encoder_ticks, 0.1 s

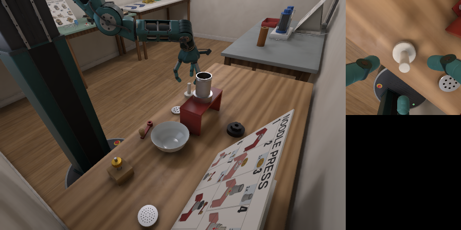R joints -34 29 56 38 -69 108, 450 319 104, 0 0 -100, 10 -99 0, 72, tips 0 -44 152, 39 22 152, -38 22 153. Torso joints 781. Base. Camera 766 -405 526, -38 67 -64, 88 46 -5
1667,2373,2690,2476,1267,3282,72,0,-44,152,39,22,152,-38,22,153,781,0,0,2048

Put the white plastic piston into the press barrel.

1667,2378,2672,2482,1275,3268,70,0,-42,152,37,21,152,-36,21,153,781,0,0,2048
